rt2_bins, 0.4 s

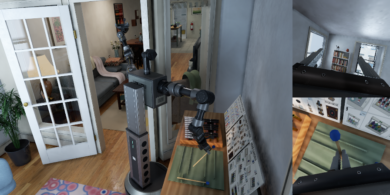R 82 -676 162, 42 -17 -89, -39 -92 -1, 7. L 175 490 1081, -63 -71 33, -75 66 -3, 110. Base. Camera -1086 -1409 1241, 57 71 -40, 76 -64 -6

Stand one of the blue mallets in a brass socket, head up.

0 183 145 147 111 87 167 255 128 128 128 128 128 128 0 128 128 128
